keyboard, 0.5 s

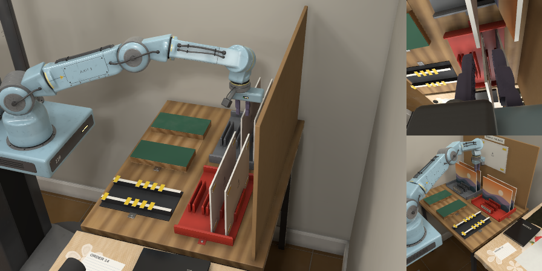R 88 940 1388, 1 100 0, 95 0 -30, 20. Base. Camera 1181, -2 60 80, 100 4 0

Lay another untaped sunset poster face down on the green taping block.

B 0 36 0.0
